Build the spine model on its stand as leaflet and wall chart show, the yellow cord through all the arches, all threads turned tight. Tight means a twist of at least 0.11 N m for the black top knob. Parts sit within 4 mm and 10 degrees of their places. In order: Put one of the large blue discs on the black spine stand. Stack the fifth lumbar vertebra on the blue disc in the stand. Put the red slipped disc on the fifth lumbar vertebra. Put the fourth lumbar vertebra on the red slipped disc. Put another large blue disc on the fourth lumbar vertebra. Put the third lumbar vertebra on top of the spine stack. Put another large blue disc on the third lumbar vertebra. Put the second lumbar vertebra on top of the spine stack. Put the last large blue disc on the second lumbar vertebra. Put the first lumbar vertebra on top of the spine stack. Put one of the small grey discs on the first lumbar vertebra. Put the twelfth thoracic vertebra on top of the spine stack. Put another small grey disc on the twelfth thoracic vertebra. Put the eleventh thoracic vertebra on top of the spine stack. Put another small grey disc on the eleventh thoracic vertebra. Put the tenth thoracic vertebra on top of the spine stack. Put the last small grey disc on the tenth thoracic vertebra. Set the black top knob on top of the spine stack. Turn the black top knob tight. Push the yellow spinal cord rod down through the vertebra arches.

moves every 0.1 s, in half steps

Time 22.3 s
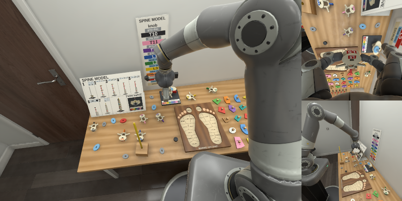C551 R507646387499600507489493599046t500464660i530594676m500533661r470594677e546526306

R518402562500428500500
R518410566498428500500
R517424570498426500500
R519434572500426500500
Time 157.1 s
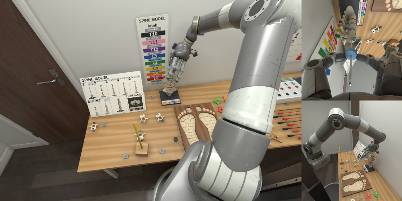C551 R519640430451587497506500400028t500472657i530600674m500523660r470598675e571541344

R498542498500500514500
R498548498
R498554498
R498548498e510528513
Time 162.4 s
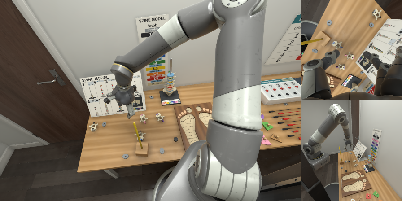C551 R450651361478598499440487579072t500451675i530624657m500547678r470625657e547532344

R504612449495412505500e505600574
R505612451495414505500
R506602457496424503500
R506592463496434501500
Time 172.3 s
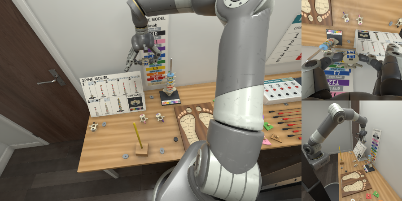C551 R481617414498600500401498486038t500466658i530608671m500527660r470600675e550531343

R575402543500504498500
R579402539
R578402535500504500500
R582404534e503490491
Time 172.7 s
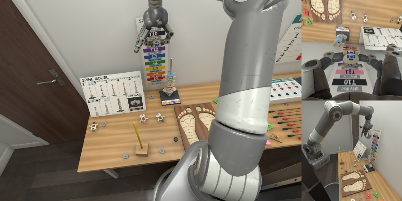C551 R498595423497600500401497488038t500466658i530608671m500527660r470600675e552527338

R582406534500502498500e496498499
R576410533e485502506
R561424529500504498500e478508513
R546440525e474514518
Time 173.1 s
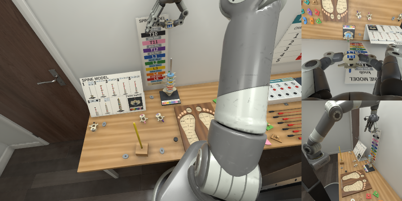C551 R516574430497600500401497490038t500466658i530608671m500527660r470600675e550527339

R531460520e477514520
R517478516
R505492507
R500498502
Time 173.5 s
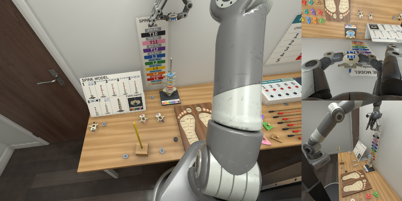C551 R519569433497600500400497491038t500466658i530608671m500527660r470600675e546529342

R500500500500500498500t500504499m500491496r500499500
hold
R500500500
Rr500497501
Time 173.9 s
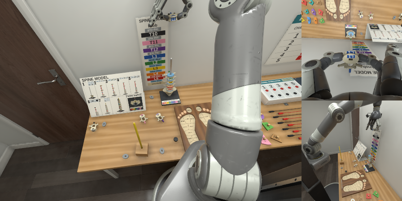C551 R519569433498600500400498491038t500465658i530608671m500527660r470598675e546529342

R502506500e500506500
R500520500e500518500
R500534500e500532500
R500542500e502540498
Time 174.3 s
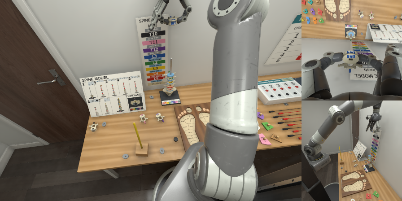C551 R519575433498600500400498491038t500465658i530608671m500527660r470596676e546533342

R500550498e506540497
R500548498e506540497
R500542500e502542500
R500540500e500542500
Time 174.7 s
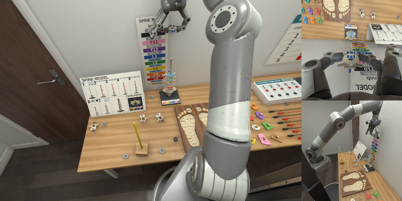C551 R519584433498600500400498491038t500465658i530608671m500527660r470596676e547542342

R500540500e500542500
R500538500e500540500
R500538500e500538500
R500538500e500538500
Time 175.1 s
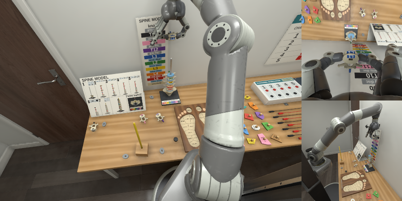C551 R519594433498600500400498491038t500465658i530608671m500527660r470596676e547551342

R500538498e500538500
R500538498e498540500
R500540500e498542500
R498536500e496542501
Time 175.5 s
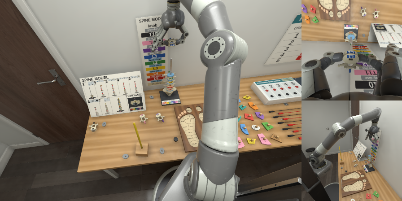C551 R519603433498600500400498491038t500465658i530608671m500527660r470596676e547560342

R500526500e492540503
R500512500e494524501
hold
hold
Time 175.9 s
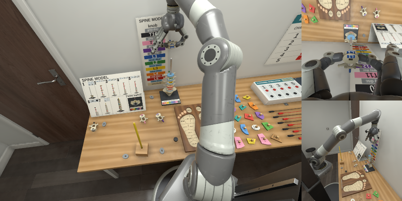C551 R519605433498600500400498491038t500465658i530608671m500527660r470596676e546565342

hold
hold
R492490501
R486482502
R484488502500502500500
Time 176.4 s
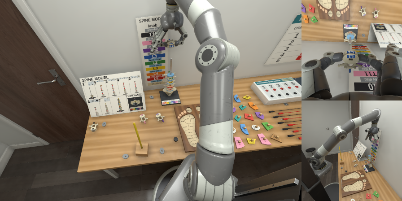C551 R517603433498600500400498491038t500465658i530608671m500527660r470596676e543566343

R492500499500504500500
R501514494500506500500
R508520489
R519514491
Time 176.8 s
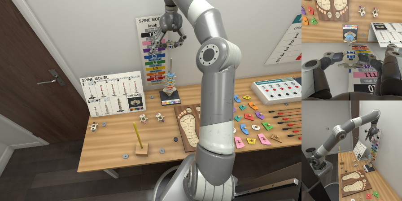C551 R517606432498600500400498494038t500465658i530608671m500527660r470596676e545565342

R524502496500496500500
R520498499500494500500
R510496500500496500500
R495498505
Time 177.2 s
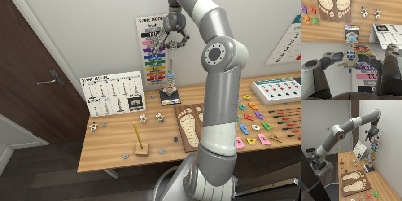C551 R521605432498600500400498491038t500465658i530608671m500527660r470596676e548564340

R485500508
R487500506
hold
hold
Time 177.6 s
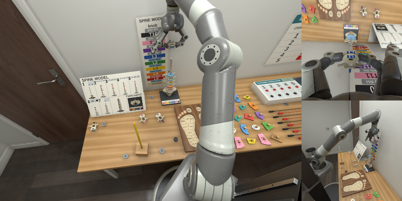C551 R519606433499600500400498491038t500465658i530608671m500527660r470596676e545565342

hold
hold
hold
R499512496500498502500
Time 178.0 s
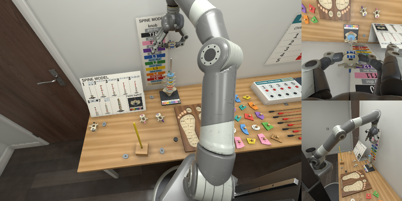C551 R519605433499600500400498491038t500465658i530608671m500527660r470596676e546565342

R499528494
R501542492502500502500
R498552490503500504500e548494483
R501550492503498504500
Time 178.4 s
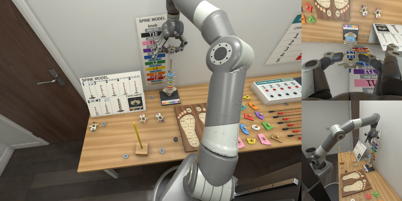C551 R519614431497600501401497490038t500465658i530608671m500527660r470596676e553563339

R501542496
R500528498
R498516500
R500506500
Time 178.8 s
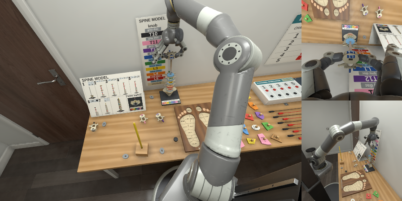C551 R519621431496600501401496489038t500465658i530608671m500527660r470596676e556564338

hold
hold
R500510500
R500520500
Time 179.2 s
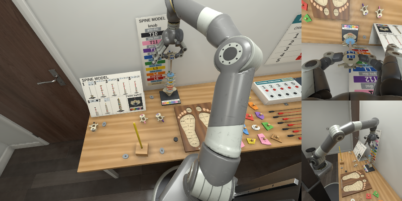C551 R519622431496600502401496489038t500465658i530608671m500527660r470596676e557564338

R500526500504500501500
R500528500512500502500
R504534499523502503500
R502540500535502503500e558474445
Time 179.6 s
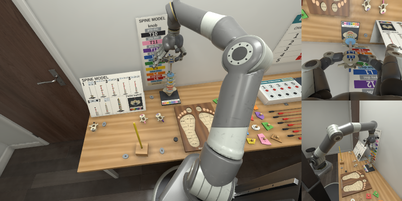C551 R519629431495599510401496489038t500465658i530608671m500527660r470596676e562561334

R502544500543502504500e567476435
R502542498546502507500
R500542498544500508500
R500540498539500506500
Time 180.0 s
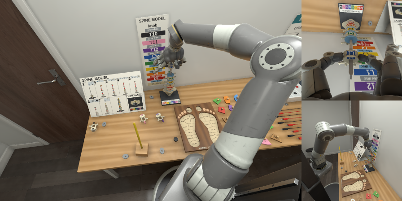C551 R519638432493591541401497490038t500465658i530608671m500527659r470596676e573556320

R500536500529500504500
R500532498521500503500
R500538498
R502542498e505508509
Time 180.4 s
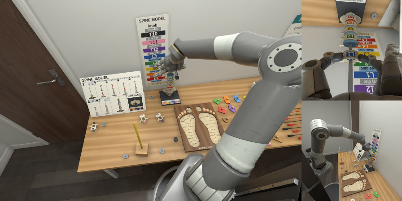C551 R519646432491583555401496490038t500465658i530608671m500527659r470596676e573553316

R500536500
R502524500
R500510498
hold
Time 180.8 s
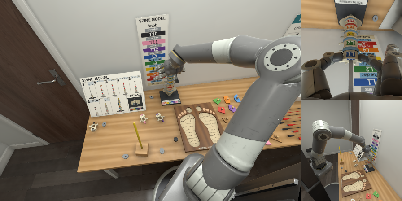C551 R519652432491583555401496490038t500465658i530608671m500527659r470596676e574555318

hold
R504500499t500504499m500493498r500499500
R506500501t500501499m500498499
Rt500499501m500501500r500501500
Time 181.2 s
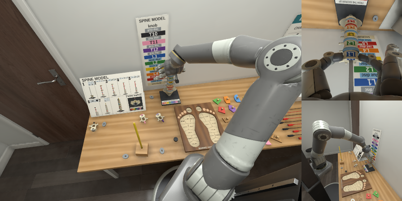C551 R519652432491583555401496489039t500465658i530608671m500527660r470595676e574555318

Rt500498503m500502499r500501500
Rt500496507m500502500
Rt500496507m500503499
Rt500500501m500502500
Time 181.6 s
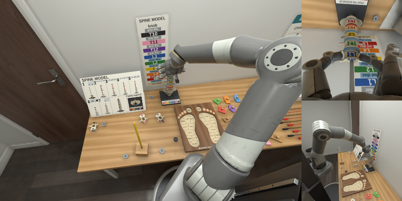C551 R519652432491583555401496490046t500462664i530608671m500531660r470596676e574555318

Rt500502497
R500498498t500504494m500499500
R500492488
R498484476t500500497i500507495m500503501r500512494
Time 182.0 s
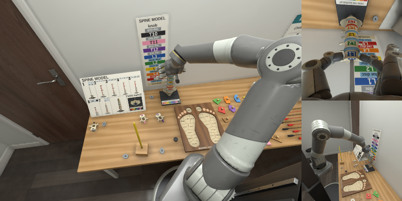C551 R520651430491583555401496490043t500465659i530608670m500531660r470596676e574554317

R486476460498496500500
R468474446496492499500t500499500i500507495r500515491
R439474434490488498500t500499501i500510492m500502501r500513491e492484475
R414476426486484498500t500499501i500510492r500513491e490490489
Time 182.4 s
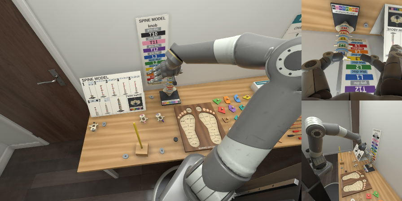C551 R510645418488586550402496483048t500464659i530617664m500535661r470614665e573550309

R403478424481486497500i500508493r500511491e480490499
R399478420479488495500t500499500i500505495r500508494e467490507
R396478417477492495500i500503497e459490512
R398480414475496494500e452492517
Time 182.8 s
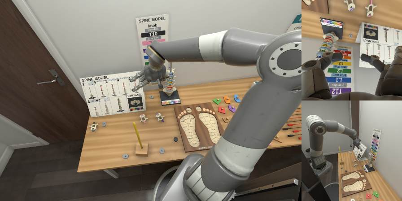C551 R491641402488592538403497476049t500463659i530623658m500535661r470623658e566547309

R400482414473500494500r500501499e444492521
R402482412473506494500r500501499e441494521
R405484407473514494500e437496522
R409488407475520496500e435498522
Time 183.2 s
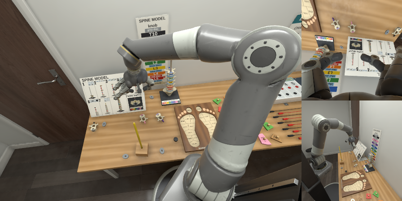C551 R468637380494598518401497484049t500463659i530624657m500535661r470624657e553545313

R411494404477532497500e436498518
R416504401480544499500e437498514
R426522400482558501500e444498504
R439538404486568502500e451498497
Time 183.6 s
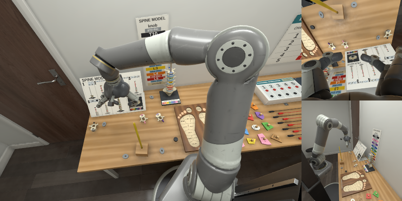C551 R452639360499600507401498516049t500463659i530624657m500535661r470625657e539544315

R455552414492570503500e461496494
R468564422494570503500e463492485
R479574430497568505500e463492481
R486582435499568504500e463494481
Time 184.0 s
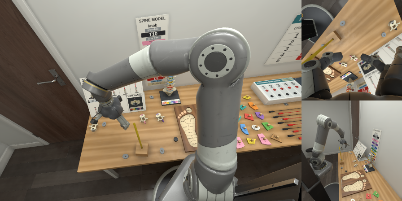C551 R444655341501600503428499569049t500463659i530624657m500535661r470625657e530543313

R491586439499566504500e464500489
R495590440499564504500e464506501
R498592444498562502500e461512510
R498596448500560502500e454516515
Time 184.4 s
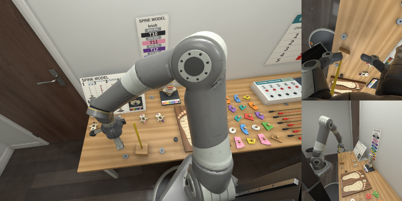C551 R443675328501600501469499595049t500463659i530624657m500535661r470625657e520545313

R499598452500554502500e448520518
R501598455501550504500e444524519
R503590465501540504500
R502576475500528502500
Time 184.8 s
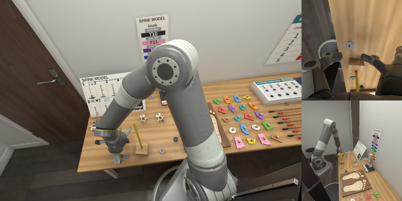C551 R443694320500600501501499600049t500463659i530624657m500535661r470625657e508550317

R502556486500516502500
R501536494502506502500
R502520498
R500506500500500500500
